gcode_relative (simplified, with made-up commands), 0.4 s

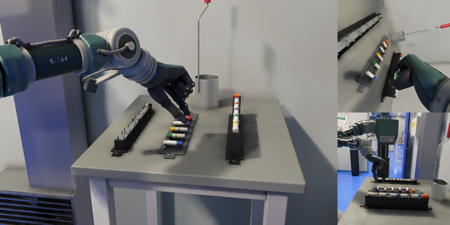R 625 -65 960, 57 -5 -82, 22 97 10, 8, tips 15 30 125, 15 63 125, 6 44 75, -10 40 66, -22 39 60. Base. Camera 626 -780 1214, -4 94 -33, 100 4 -3

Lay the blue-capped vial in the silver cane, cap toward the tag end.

G91 G1 X-23.6 Y-7.8 Z-14.1 A-3.7 B6.2 C3.5 S7.8
